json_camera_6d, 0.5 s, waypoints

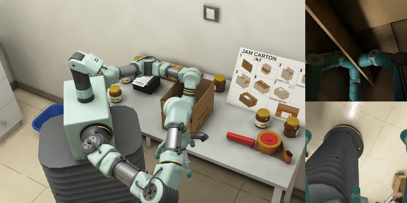R 98 206 1404, 8 75 65, -64 54 -55, 142, tips 0 -82 147, 71 41 147, -71 41 147. L 151 115 1882, -15 97 19, 48 -10 87, 0, tips 0 10 132, 5 -5 131, -5 -5 131. Base. Camera 1380, -7 -75 -65
{"right": {"position": [0.098, 0.206, 1.404], "rotation": [0.767, 0.375, -0.521, -0.637, 0.540, -0.550], "gripper": 0.142, "thumb": [0.000, -0.082, 0.147], "index": [0.071, 0.041, 0.147], "middle": [-0.071, 0.041, 0.147]}, "left": {"position": [0.151, 0.115, 1.882], "rotation": [-0.866, -0.224, 0.448, 0.477, -0.099, 0.873], "gripper": 0.000, "thumb": [0.000, 0.010, 0.132], "index": [0.005, -0.005, 0.131], "middle": [-0.005, -0.005, 0.131]}, "base": [0.000, 0.000, 0.000]}

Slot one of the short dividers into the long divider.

{"right": {"position": [0.098, 0.205, 1.404], "rotation": [0.767, 0.374, -0.521, -0.637, 0.540, -0.550], "gripper": 0.142, "thumb": [0.000, -0.082, 0.147], "index": [0.071, 0.041, 0.146], "middle": [-0.071, 0.041, 0.147]}, "left": {"position": [0.156, 0.087, 1.877], "rotation": [-0.790, -0.255, 0.557, 0.607, -0.446, 0.658], "gripper": 0.016, "thumb": [0.000, -0.010, 0.116], "index": [-0.017, 0.010, 0.106], "middle": [0.017, 0.010, 0.106]}, "base": [0.000, 0.000, 0.000]}
